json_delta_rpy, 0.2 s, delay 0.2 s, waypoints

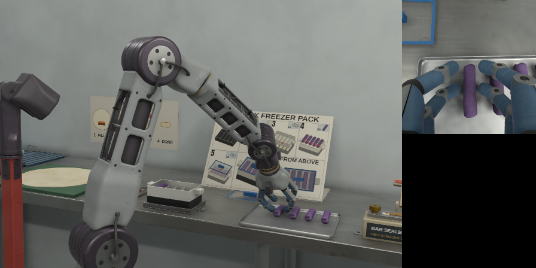R 819 -278 33, 60 -10 -79, -2 -99 11, 25, tips 18 -21 147, 18 21 146, -18 21 147, -18 -21 147. Base. Camera -554 -595 432, 91 38 -14, 39 -92 3

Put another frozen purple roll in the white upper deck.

{"arm": {"position": {"x": -0.3, "y": -0.3, "z": -1.0}, "grip": 0.15, "thumb": {"thumb_x": 0.0, "thumb_y": 4.5, "thumb_z": 0.0}, "index": {"index_x": 0.0, "index_y": -3.5, "index_z": 0.0}, "middle": {"middle_x": 0.0, "middle_y": -4.0, "middle_z": 0.0}, "ring": {"ring_x": 0.0, "ring_y": 4.5, "ring_z": 0.0}}, "base": {"forward": -0.3, "left": -0.6, "turn_left": 0.0}}
